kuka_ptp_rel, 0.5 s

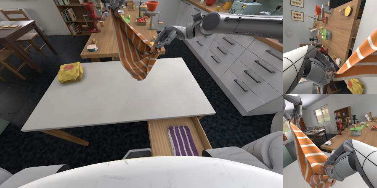R joints 85 79 -76 116 121 -23 35, 628 -135 1165, -19 74 -64, 93 34 13, 0, tips 18 46 133, 24 60 135, 6 61 136, -11 56 132. L joints 147 30 -123 95 100 -73 48, 660 60 1320, 8 70 -71, -98 19 9, 0, tips 18 -48 132, 26 -59 135, 6 -56 134, -11 -53 132. Torso joints 723. Base. Camera 130 -8 1413, 60 -5 -80, -9 -100 0

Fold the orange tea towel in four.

R: PTP_REL {A1 16.15, A2 -3.54, A3 -28.15, A4 4.44, A5 -16.87, A6 21.44, A7 24.20}
L: PTP_REL {A1 -0.82, A2 -5.71, A3 -0.16, A4 -2.85, A5 -6.15, A6 -9.24, A7 -4.64}
L: GRIP(0.1)
